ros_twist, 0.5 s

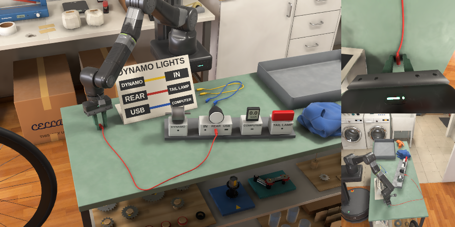R 494 -520 13, 13 3 -99, 23 -97 0, 25. Base. Camera 1861 -658 1041, -77 25 -59, 32 95 -1

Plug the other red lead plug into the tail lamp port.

twist: {linear: {x: 0.000, y: 0.000, z: 0.000}, angular: {x: 0.00, y: 0.00, z: 0.00}}
gripper: {position: 0.000}
cmd_vel: {linear: {x: 0.000, y: 0.000}, angular: {z: 0.000}}
